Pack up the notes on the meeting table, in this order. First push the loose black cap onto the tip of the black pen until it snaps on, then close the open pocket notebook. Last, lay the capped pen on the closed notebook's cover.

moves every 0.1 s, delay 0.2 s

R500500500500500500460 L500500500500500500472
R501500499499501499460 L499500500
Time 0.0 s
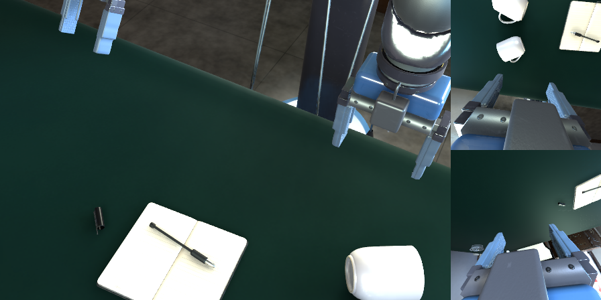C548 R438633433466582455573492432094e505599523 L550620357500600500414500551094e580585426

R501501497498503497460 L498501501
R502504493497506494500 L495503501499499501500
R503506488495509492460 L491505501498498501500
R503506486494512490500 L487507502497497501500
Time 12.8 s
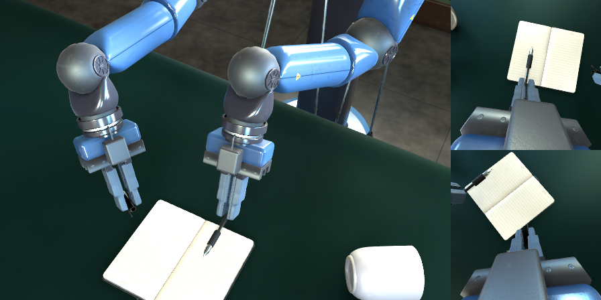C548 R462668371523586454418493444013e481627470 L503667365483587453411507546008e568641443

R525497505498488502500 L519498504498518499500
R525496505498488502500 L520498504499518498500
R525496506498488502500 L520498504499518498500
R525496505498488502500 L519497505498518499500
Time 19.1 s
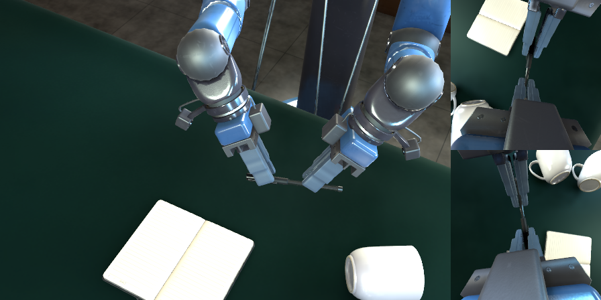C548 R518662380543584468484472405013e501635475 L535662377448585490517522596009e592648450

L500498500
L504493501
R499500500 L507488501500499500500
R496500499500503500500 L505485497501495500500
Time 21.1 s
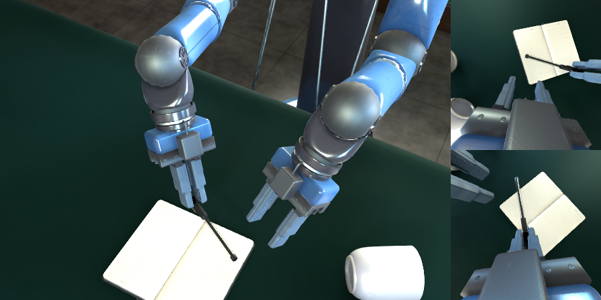C548 R488665370519585451415489449013e495634474 L515663355455585474442494581044e578640434

R477502494501519497500 L483506484504483503500
R478502494501518497500 L483506485504484503500
R480502494501517497500 L485504486504486503500
R485502495500513497500 L489503489503489503500
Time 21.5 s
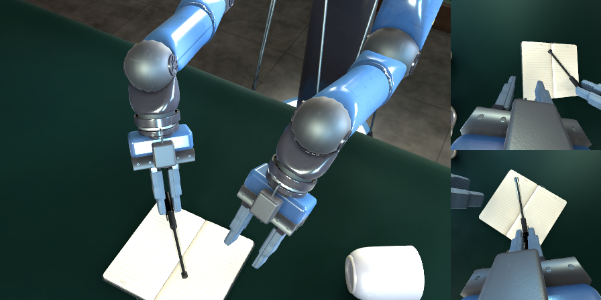C548 R477667367507586450402496479013e493632472 L507666346459586468422485560044e573637430

R490500497500508498500 L493502493502493502500
R495499499500504499500
L499499500
hold
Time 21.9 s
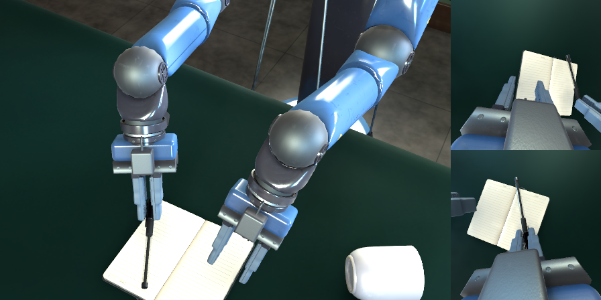C548 R470668365501586450400500498013e491630470 L501668341462586466413479546044e569633426

hold
R499507500 L500505500
R498515500 L499511499
R498519500 L498514499
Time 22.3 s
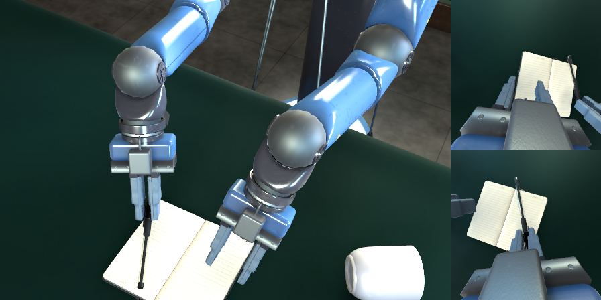C548 R469668365500586450400500500013e491630470 L501668341461586466413479545044e569633426

R499519500500501500500 L497515500
R499516500 L498513500
R500512501 L499510501
R500510501 L495505503
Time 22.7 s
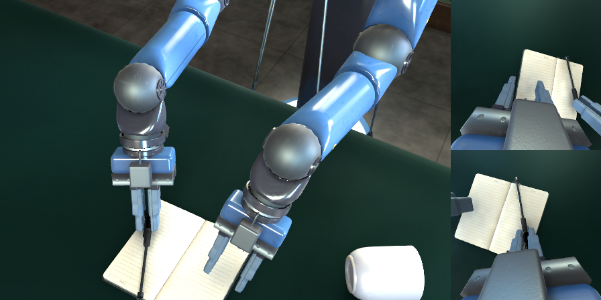C548 R469676364500586450400500500014e491630470 L500674341461586466413479545044e568633426

R500511501 L489503505
L491501503
L494500501
L496496501
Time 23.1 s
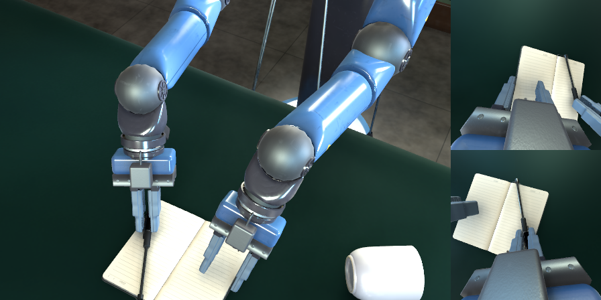C548 R468676364499586449400500501013e491630471 L498676342462586465413480545045e568633427

L496492501
R501511501 L495487502
L493483502
L491480503
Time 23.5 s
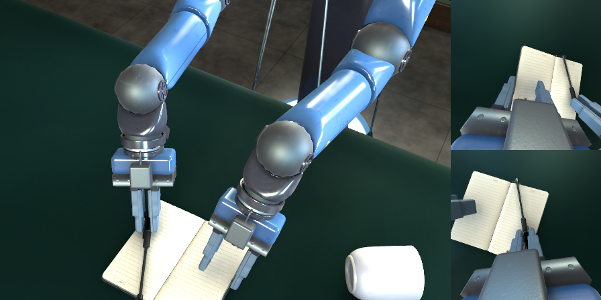C548 R468676364499586449400500501013e491630471 L498673342462586465413480545045e567633427

L489479505501501501500
L486479507501505501500
L483481509501509501500
L481484511501512500500
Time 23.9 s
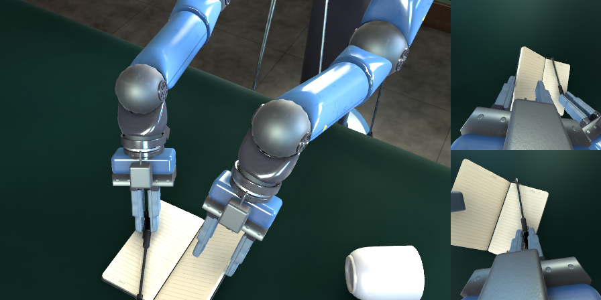C548 R468676364499586449400499501013e491630471 L496664344462586465414480546045e566631426

L480486512500513499500
L479490513500514499500
L479493512500514499500
L480497512498513497500
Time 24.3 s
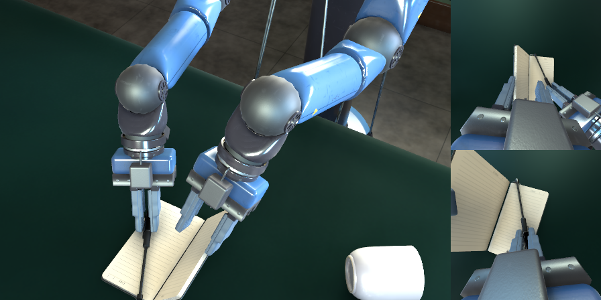C548 R468676364499586448400499501013e491630471 L489655348458586471422482561044e562629424

R501510501 L482500511496511496500
R501505501 L485503508495509495500
R499499502 L488505506493507493500
R490491507 L491507504490504491500
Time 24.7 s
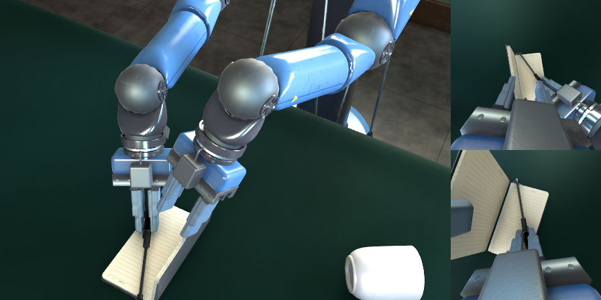C548 R468676364499586448400500501013e491630471 L482652353457587474434489574044e558626424

R477484512 L494508503488501489500
R467483517 L496509503487500488500
R460485520 L497509502486500488500
R457487522 L499509501486501488500
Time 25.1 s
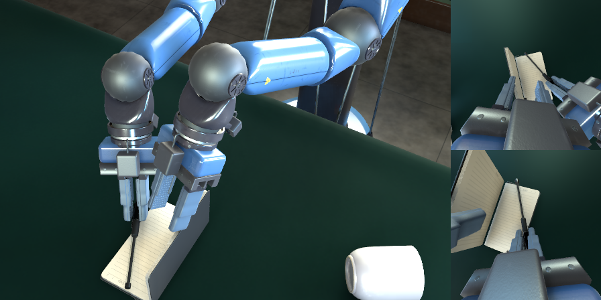C548 R462671368500586450400500500013e489631472 L479653355469587461437512577044e554626428

R459488521 L500509500487501488500
R467490517 L500509500487500488500
R476492512 L500509500486500489500
R487496506 L499509500486500489500
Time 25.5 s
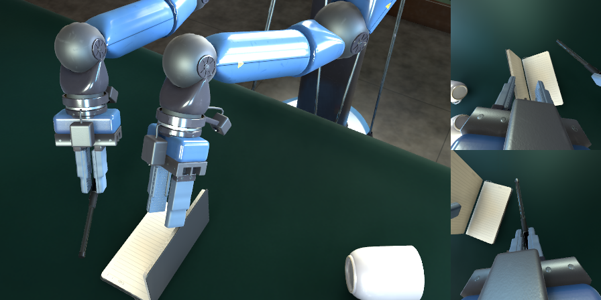C548 R444665378500586450400500500013e481631476 L478655355484581443442539571044e550627434

L498508500487500488500
L496507502488500489500
L492506503489500490500
L489503505494500494500
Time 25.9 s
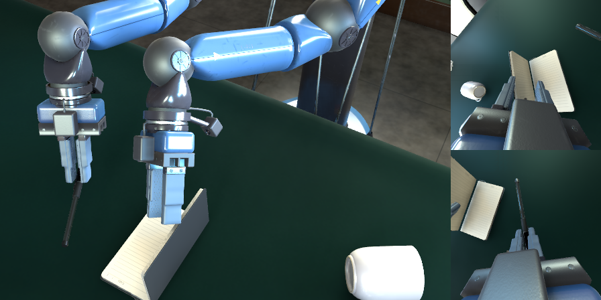C548 R439663380500586450400500500013e479631477 L477656356497568427451563560044e547627439

L488501506
L491500504500500500500
R500500500 L494500503500500501500
L496504503502500502500
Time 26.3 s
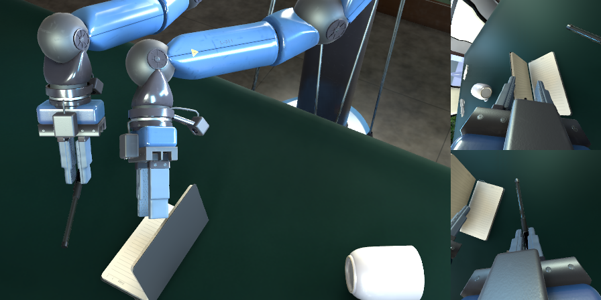C548 R439664380500587450400500500013e479631477 L473657358502562422456571555044e543624441

L497511503504500503500
L495517504508500506500
L493522505512500510500
L492522504514500512500
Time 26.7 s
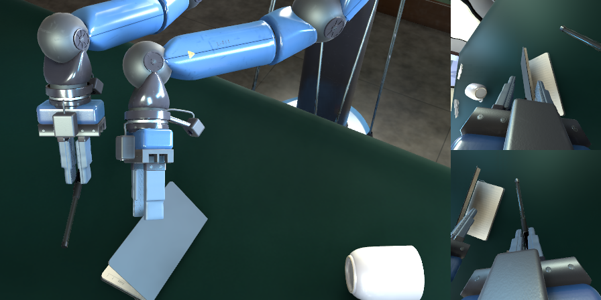C548 R439664380500586450400500500013e479631477 L471661359500565424453567558044e542623441

L493520504514500511500
L493513504511500509500
L493507504508500507500
L491502505
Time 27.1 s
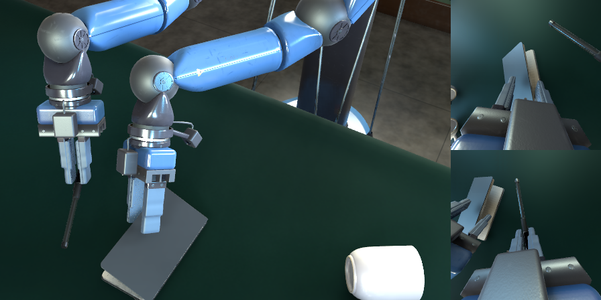C548 R439664380500586450400500500013e479631477 L467669361489577437444548568044e543623438

L489496506502501501500
L490485505503500502500
L495477503504500503500
L499483502
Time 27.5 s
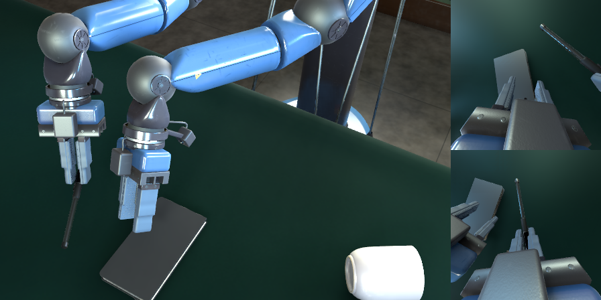C548 R439664380500586450400500500013e479631477 L463669363484581444442538572044e542621437

L500494501501500501500
hold
hold
L506495497
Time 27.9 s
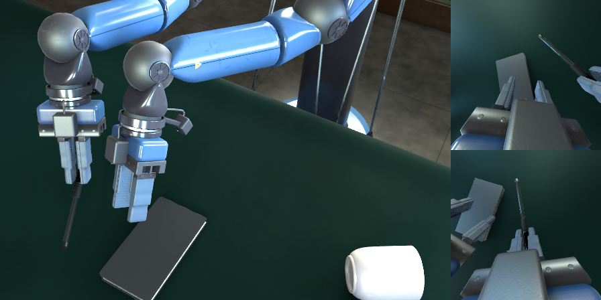C548 R439664380500586450400500500013e479631477 L462664364482582446441534573044e542621436

R501500500 L514489493
R505500498500501500500 L526485490502498503500
R511500496500503500500 L536482489504495507500
R521501493500507501500 L540485491505493510500
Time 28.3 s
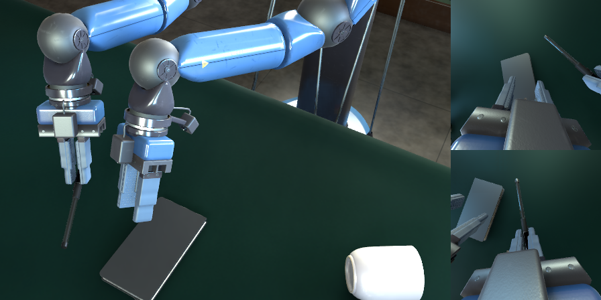C548 R439664380500586450400500501013e479631477 L466661362481582447440534573044e543622436

R530502490500510501500 L539489495507491512500
R536502488500512500500 L539492497509490512500
R538502487500513500500 L538492497510490512500
R539503487500513500500 L538493496510489512500
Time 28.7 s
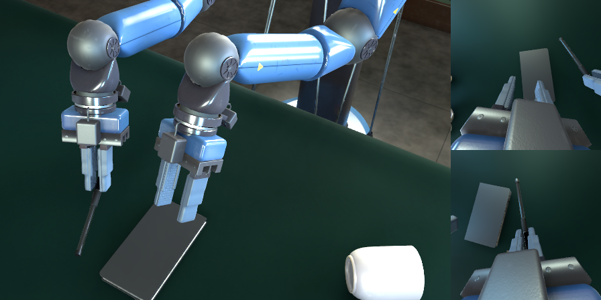C548 R450665376493587450401500512013e484633477 L483655359474584452428516567044e555631435

R538503487500513500500 L538492496510489511500
R536503488500512500500 L538492497511490510500
R532502490499511500500 L536493497511490509500
R524501493499508500500 L527495498508492507500
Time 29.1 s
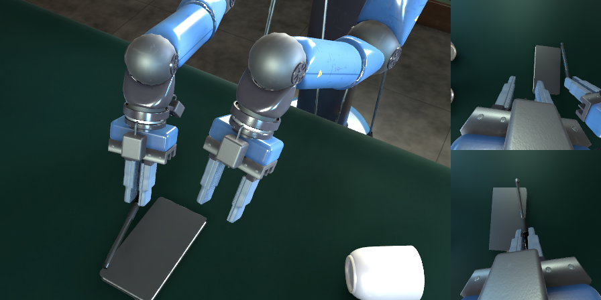C548 R467666371484587453405500532013e493634474 L500651357466585460417493556044e566636435

R515501495500505499500 L517497499505495504500
L508498499
hold
L499500500500500500500
